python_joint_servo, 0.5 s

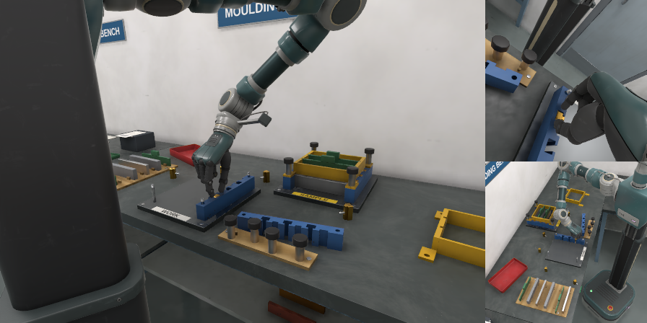R joints 75 92 -125 121 110 -52 -112, 184 -280 66, -1 4 -100, -48 88 4, 10, tips 16 29 124, 16 63 126, 6 45 63, -10 43 56, -22 42 50. Torso joints 791. Base. Camera -443 -66 347, 87 -40 -30, -43 -90 -3
arm.servo_j([1.307, 1.609, -2.181, 2.110, 1.922, -0.906, -1.962])
arm.gripper.move(0.010)
arm.move_thumb(0.016, 0.029, 0.124)
arm.move_index(0.016, 0.063, 0.126)
arm.move_middle(0.006, 0.045, 0.063)
arm.move_ring(-0.010, 0.043, 0.056)
arm.move_little(-0.022, 0.042, 0.050)
torso.move(0.791)
base.move(0.000, 0.000, 0.000)

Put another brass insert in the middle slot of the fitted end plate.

arm.servo_j([1.367, 1.537, -2.056, 1.991, 2.058, -1.017, -1.908])
arm.gripper.move(0.019)
arm.move_thumb(0.015, 0.023, 0.124)
arm.move_index(0.015, 0.071, 0.125)
arm.move_middle(0.006, 0.044, 0.073)
arm.move_ring(-0.010, 0.041, 0.064)
arm.move_little(-0.021, 0.040, 0.056)
